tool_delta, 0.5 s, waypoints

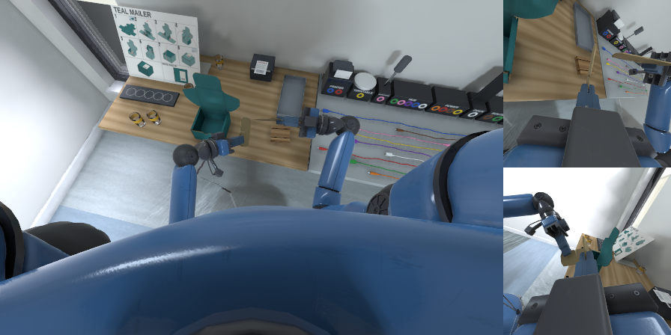R 97 535 388, -99 4 15, 11 -48 87, 1. L -44 617 360, 69 49 54, 72 -57 -40, 1. Base. Camera 1562, 0 93 37, 100 0 0

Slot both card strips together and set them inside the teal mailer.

R533454575500500500499 L500500500500500500499 B500500500
